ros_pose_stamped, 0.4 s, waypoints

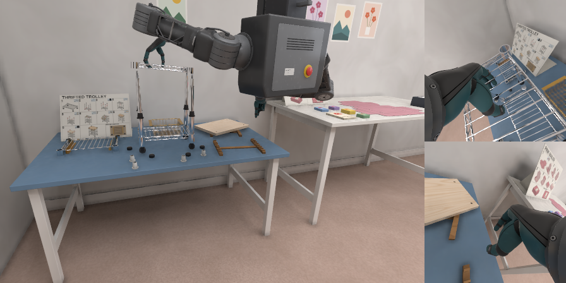R 427 -317 168, 6 2 -100, 56 -83 1, 25, tips 15 19 124, 15 75 126, 6 44 74, -10 40 66. L 617 277 468, -1 -13 -99, -28 -95 12, 54, tips 15 -13 124, 21 -85 125, 4 -78 124, -13 -82 122. Base. Camera -684 762 529, 78 -52 -34, -55 -84 2
right_pose: {position: {x: 0.4271, y: -0.3173, z: 0.1680}, orientation: {x: -0.956, y: -0.291, z: -0.030, w: 0.001}}
right_gripper: {position: 0.0254}
right_thumb: {thumb_x: 0.0150, thumb_y: 0.0189, thumb_z: 0.1242}
right_index: {index_x: 0.0153, index_y: 0.0748, index_z: 0.1257}
right_middle: {middle_x: 0.0063, middle_y: 0.0437, middle_z: 0.0740}
right_ring: {ring_x: -0.0100, ring_y: 0.0399, ring_z: 0.0655}
left_pose: {position: {x: 0.6169, y: 0.2769, z: 0.4677}, orientation: {x: 0.988, y: -0.140, z: 0.006, w: 0.064}}
left_gripper: {position: 0.0535}
left_thumb: {thumb_x: 0.0147, thumb_y: -0.0128, thumb_z: 0.1245}
left_index: {index_x: 0.0211, index_y: -0.0850, index_z: 0.1245}
left_middle: {middle_x: 0.0040, middle_y: -0.0777, middle_z: 0.1238}
left_ring: {ring_x: -0.0131, ring_y: -0.0821, ring_z: 0.1219}
base: {forward: 0.0000, left: 0.0000, turn_left: 0.000}

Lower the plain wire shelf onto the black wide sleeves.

right_pose: {position: {x: 0.4275, y: -0.3187, z: 0.1685}, orientation: {x: -0.956, y: -0.291, z: -0.029, w: 0.001}}
right_gripper: {position: 0.0251}
right_thumb: {thumb_x: 0.0149, thumb_y: 0.0191, thumb_z: 0.1242}
right_index: {index_x: 0.0152, index_y: 0.0746, index_z: 0.1257}
right_middle: {middle_x: 0.0063, middle_y: 0.0440, middle_z: 0.0733}
right_ring: {ring_x: -0.0095, ring_y: 0.0401, ring_z: 0.0648}
left_pose: {position: {x: 0.6170, y: 0.2737, z: 0.4323}, orientation: {x: 0.986, y: -0.139, z: 0.008, w: 0.086}}
left_gripper: {position: 0.0363}
left_thumb: {thumb_x: 0.0174, thumb_y: -0.0291, thumb_z: 0.1225}
left_index: {index_x: 0.0203, index_y: -0.0716, index_z: 0.1243}
left_middle: {middle_x: 0.0041, middle_y: -0.0767, middle_z: 0.1237}
left_ring: {ring_x: -0.0129, ring_y: -0.0795, ring_z: 0.1219}
base: {forward: 0.0000, left: 0.0001, turn_left: 0.000}
